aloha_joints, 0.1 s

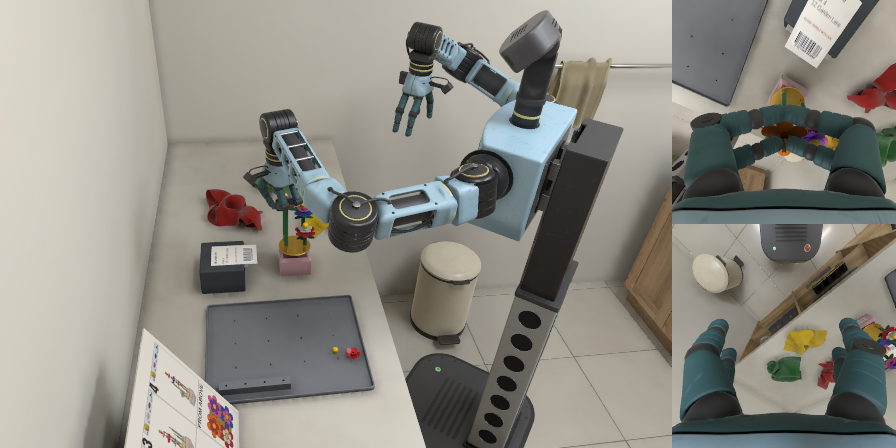R joints 98 24 -63 110 109 -115 2, 345 -51 1189, 0 0 -100, 0 100 0, 112, tips 19 -66 131, 19 66 131, -19 66 131, -19 -66 131. L joints 81 60 -68 92 -94 105 11, 499 338 1059, -1 0 -100, 94 -33 0, 0, tips 19 6 107, 19 -6 107, -19 -8 108, -19 9 108. Torso joints 733. Base. Camera -180 1256 1855, 40 -70 -59, -85 -53 6
[1.409, 1.052, -1.180, 1.604, -1.641, 1.824, 0.186, 0.00, 0.019, 0.006, 0.107, 0.019, -0.006, 0.107, -0.019, -0.008, 0.108, -0.019, 0.009, 0.108, 1.718, 0.416, -1.099, 1.921, 1.906, -2.011, 0.042, 1.00, 0.019, -0.066, 0.131, 0.019, 0.066, 0.131, -0.019, 0.066, 0.131, -0.019, -0.066, 0.131, 0.733, 0.000, 0.000, 0.000]

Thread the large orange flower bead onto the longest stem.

[1.409, 1.052, -1.180, 1.604, -1.642, 1.823, 0.186, 0.01, 0.019, 0.004, 0.106, 0.019, -0.001, 0.104, -0.019, -0.003, 0.104, -0.019, 0.005, 0.105, 1.718, 0.416, -1.100, 1.921, 1.906, -2.011, 0.042, 1.00, 0.019, -0.066, 0.131, 0.019, 0.066, 0.131, -0.019, 0.066, 0.131, -0.019, -0.066, 0.131, 0.733, 0.000, 0.000, 0.000]
